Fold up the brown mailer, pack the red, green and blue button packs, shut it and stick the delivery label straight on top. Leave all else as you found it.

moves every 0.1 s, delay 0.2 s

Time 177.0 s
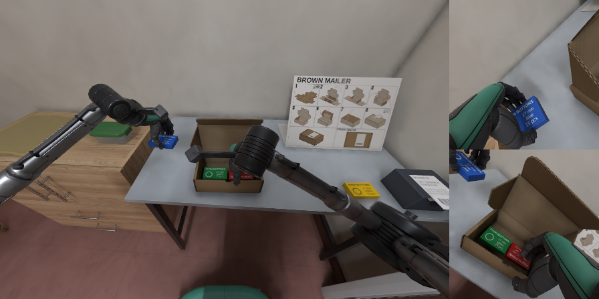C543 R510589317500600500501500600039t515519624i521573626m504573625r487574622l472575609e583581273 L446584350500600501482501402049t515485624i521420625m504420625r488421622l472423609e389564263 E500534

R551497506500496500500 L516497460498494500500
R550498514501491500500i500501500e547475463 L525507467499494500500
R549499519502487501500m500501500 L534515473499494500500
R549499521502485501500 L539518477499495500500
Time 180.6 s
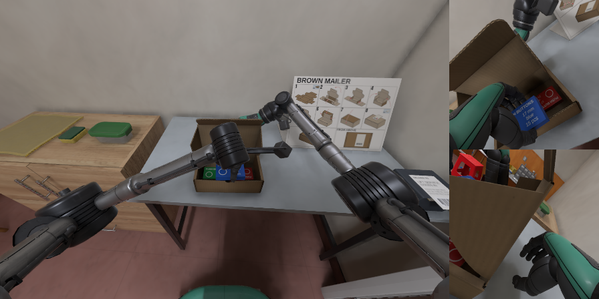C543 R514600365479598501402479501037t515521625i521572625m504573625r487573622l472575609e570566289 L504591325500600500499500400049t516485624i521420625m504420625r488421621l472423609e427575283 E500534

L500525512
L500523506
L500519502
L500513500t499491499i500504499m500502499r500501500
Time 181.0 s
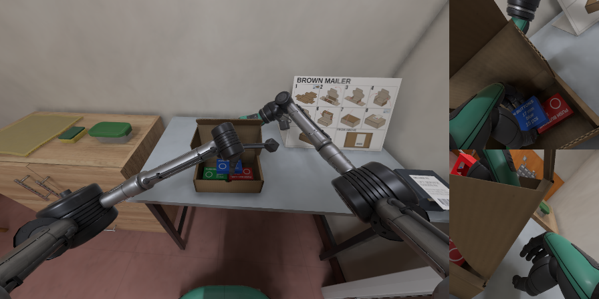C543 R514600365479598501402479501037t515521625i521572625m504573625r487573622l472575609e570566289 L504600336500600500499500400049t516485624i521420625m504420625r488421621l472423609e427576282 E500534

L500507500t500497500i500501500m500501500
Lt500501500i500499500m500499500r500499500l500499500
Lt500501500i500499500m500499500r500499500l500498500
Lt500502500i500498500m500498500r500498500l500497500
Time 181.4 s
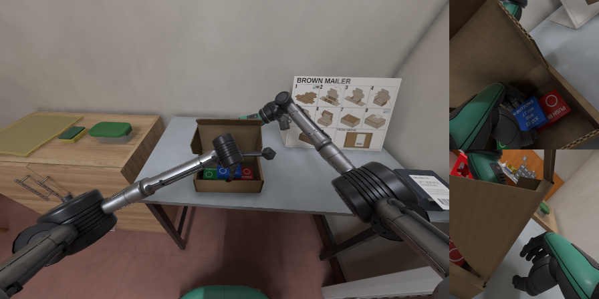C543 R514600365479598501402479501037t515521625i521572625m504573625r487573622l472575609e570566289 L504607337500600500499500400050t515485624i521420625m504420625r488421621l472423609e426578281 E500534

Lt500502500i500497500m500497500r500497500l500497500
Lt500506500i500495500m500494500r500494500l500493500
Lt500506500i500495500r500494500l500490500
hold
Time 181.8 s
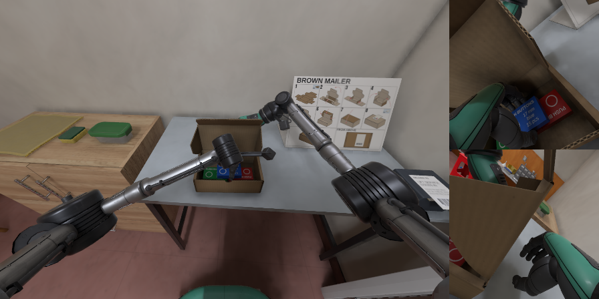C543 R514600365479598501402479501037t515521625i521572625m504573625r487573622l472575609e570566289 L504607337500600500499500400054t516487624i521418625m504418625r488419621l472420609e426578281 E500534

hold
hold
hold
Lm500499500
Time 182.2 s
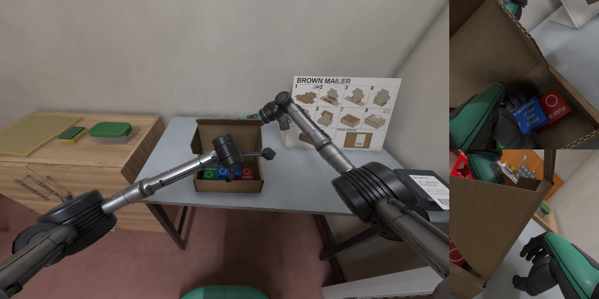C543 R514600365479598501402479501037t515521625i521572625m504573625r487573622l472575609e570566289 L504607337500600500499500400065t515493624i521413625m504413625r487413621l472410609e426578281 E500534

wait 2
L500488499m500499500e499494505
L500477497
L500472493
L500474488t500497500i500503500m500502500r500503500l500502500
L499475475499500500500i500501500m500501500l500504500
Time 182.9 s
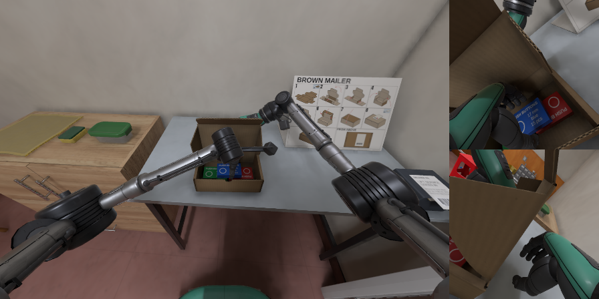C543 R514600365479598500402479501037t515521625i521572625m504573625r487573622l472575609e570566289 L504601336500600500499500400065t515494624i521413625m504413625r487413621l472410609e426576282 E500534

L499475464t500492500i500504500m500502500
L499469465498500500500t499500500i500501500m501500500l500502500
L500462473t500496500i500503500m500502500e505483512
L500456482498500500500t500501500i500501500m500502500e502465521
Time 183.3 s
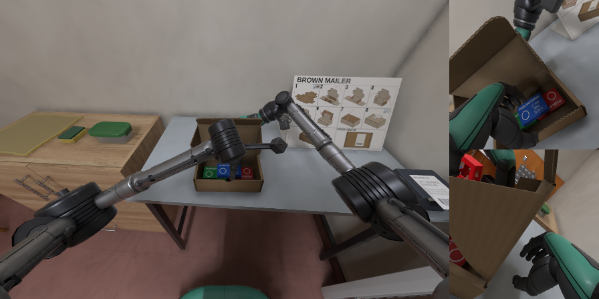C543 R514600365479598501402479501037t515521625i521572625m504573625r487573622l472575609e570566289 L504590325500600500499500400059t516489624i521416625m504414625r488416621l472414609e426575283 E500534

L500452488t500497500i500502500m500501500e500452524
L500449492498500501500t500501500i500501500m500502500e498444522
L499448496498500501500i499500500e498440518
L498449504498500500500i500499500m500501500e495440512
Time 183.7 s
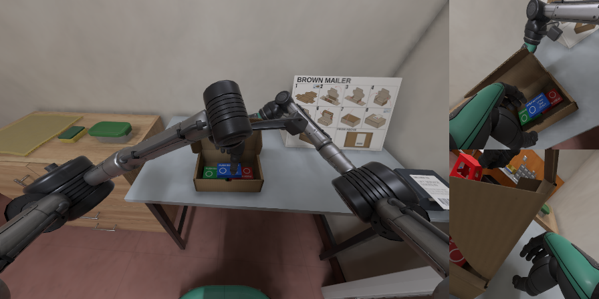C543 R514600365479598500402479501037t515521625i521572625m504573625r487573622l472575609e570566289 L504571317501600498499498400056t515488624i521417625m504416625r488416621l472415609e427563290 E500534

L498452512498500500500e494443506
L497457520498500500500e496449501
L498465527e495454497
L498478536499500500500e495460495
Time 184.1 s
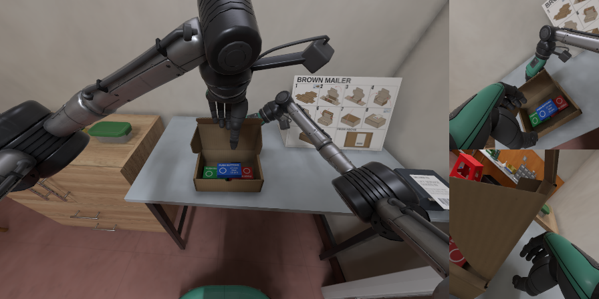C543 R514600365479598501402479501037t515521625i521572625m504573625r487573622l472575609e570566289 L503550320500600496499496400057t515489624i521417625m504417625r488416621l472415609e425538295 E500534

L498488545e499472496
L497496551499500500500e507488500
L498503551499500500500
L499523539
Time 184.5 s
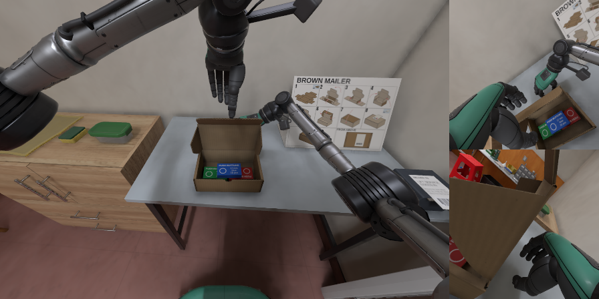C543 R514600365479598501402479501037t515521625i521572625m504573625r487573622l472575609e570566289 L502541336500600493499493400057t515489624i521417625m504417625r488416621l472415609e424521294 E500534

L500540524
L500532511
L500513503
hold
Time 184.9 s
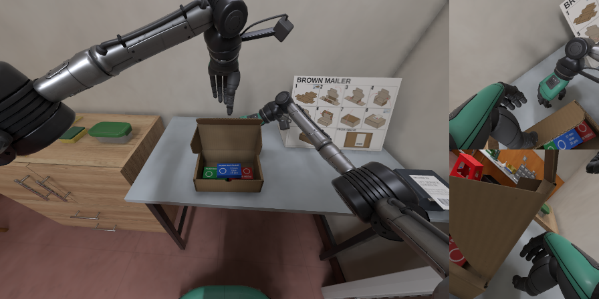C543 R514600365479598501402479501037t515521625i521572625m504573625r487573622l472575609e570566289 L502552350500600492499492400057t515489624i521417625m504417625r488416621l472415609e427525295 E500534

hold
hold
hold
L481494500
L462489499
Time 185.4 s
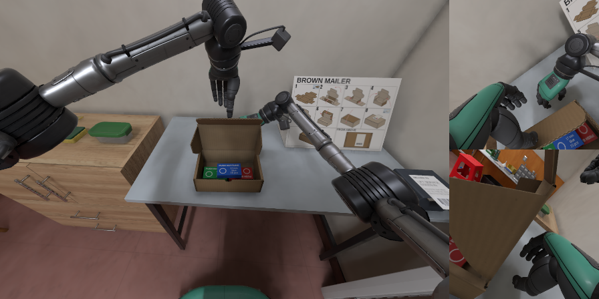C543 R514600365479598501402479501037t515521625i521572625m504573625r487573622l472575609e570566289 L502553351500600493499493400057t515489624i521417625m504417625r488416621l472415609e427527295 E500534

L452488497502498498500e458499485
L452491495504497496500
L455498491506496494500
L459508486508495493500
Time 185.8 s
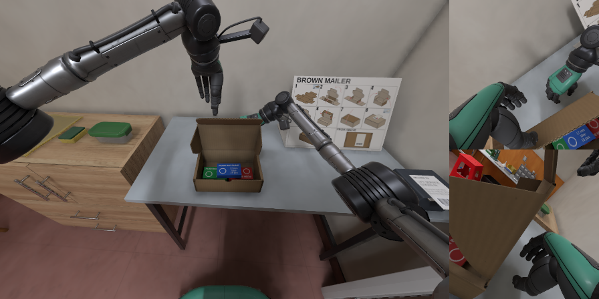C543 R514600365479598501402479501037t515521625i521572625m504573625r487573622l472575609e570566289 L489550350501600494500494400057t515489624i521417625m504417625r488416621l472415609e416527292 E500534

L463516482508494493500
L466522479508494493500
L475529480508494493500
L485534481508495493500
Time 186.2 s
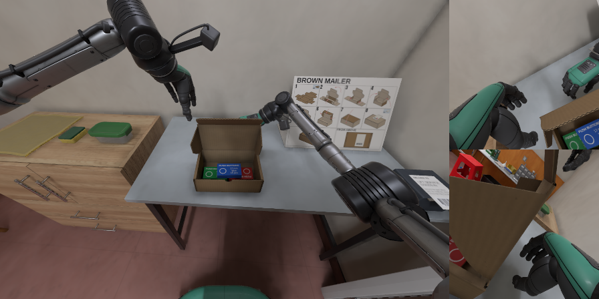C543 R514600365479598500402479501037t515521625i521572625m504573625r487573622l472575609e570566289 L472552346510599506507505400057t515489624i521417625m504417625r488416621l472415609e397533281 E500534

L497539482508495493500e481515475
L504543484508494493500e488515482
L509545485508494492500
L511543486509495493500
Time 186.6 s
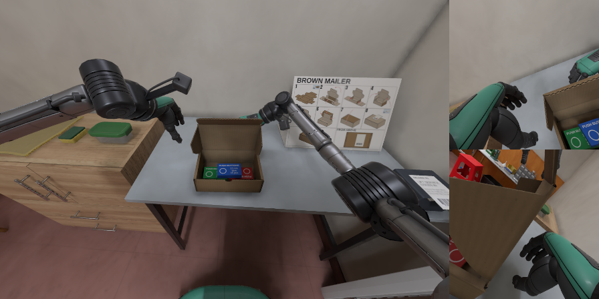C543 R514600365479598501402479501037t515521625i521572625m504573625r487573622l472575609e570566289 L465566338519596519516516403057t515489624i521417625m504417625r488416621l472415609e384540267 E500534

L513529486509497498500
L515513488509498504500
L517505491509498506500
L517504494509498506500
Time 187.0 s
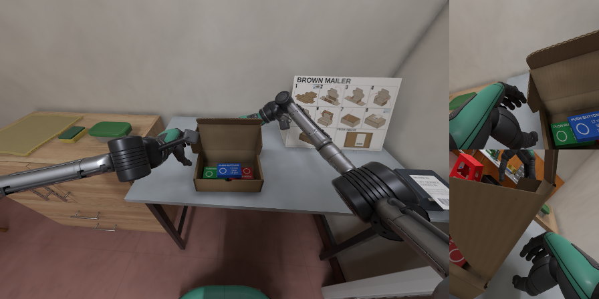C543 R514600365479598501402479501037t515521625i521572625m504573625r487573622l472575609e570566289 L470582333525591533525527407057t515489624i521417625m504417625r488416621l472415609e383548264 E500534

L517503496509499506500
L514502498508499506500i500501500
L502500499502500502500e504499504
L490498501496501497500
